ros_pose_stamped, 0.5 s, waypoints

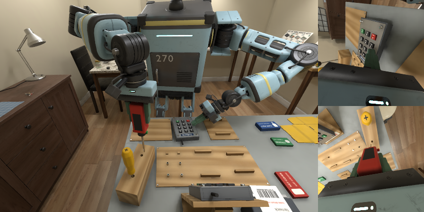R 550 -70 234, 0 1 -100, -7 -100 -1, 42. L 306 126 39, 18 -75 -64, -15 62 -77, 0. Base. Camera 901 62 510, -83 -16 -53, -17 98 -3
right_pose: {position: {x: 0.5496, y: -0.0695, z: 0.2336}, orientation: {x: -0.999, y: 0.036, z: -0.001, w: 0.006}}
right_gripper: {position: 0.0418}
left_pose: {position: {x: 0.3057, y: 0.1263, z: 0.0393}, orientation: {x: -0.106, y: 0.900, z: -0.420, w: 0.052}}
left_gripper: {position: 0.0000}
base: {forward: 0.0000, left: 0.0000, turn_left: 0.000}

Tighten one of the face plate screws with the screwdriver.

right_pose: {position: {x: 0.4142, y: 0.0818, z: 0.2442}, orientation: {x: -0.999, y: 0.035, z: 0.000, w: 0.006}}
right_gripper: {position: 0.0319}
left_pose: {position: {x: 0.3058, y: 0.1262, z: 0.0340}, orientation: {x: -0.106, y: 0.900, z: -0.421, w: 0.053}}
left_gripper: {position: 0.0003}
